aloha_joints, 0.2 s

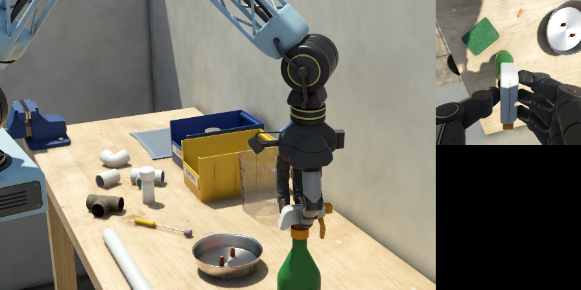R joints 37 31 -6 103 10 48 -117, 556 -416 215, 3 7 -100, 38 92 8, 19, tips 0 -22 175, 30 20 178, 0 20 177, -30 21 177. Torso joints 612. Camera -148 -1385 776, 45 82 -34, 87 -49 -2
[0.644, 0.539, -0.113, 1.800, 0.182, 0.840, -2.042, 0.13, 0.000, -0.022, 0.175, 0.030, 0.020, 0.178, 0.000, 0.020, 0.177, -0.030, 0.021, 0.177, 0.612]

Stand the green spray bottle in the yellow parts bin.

[0.645, 0.538, -0.113, 1.800, 0.182, 0.841, -2.042, 0.02, 0.000, 0.002, 0.164, 0.030, 0.006, 0.173, 0.000, 0.008, 0.173, -0.030, 0.008, 0.173, 0.612]
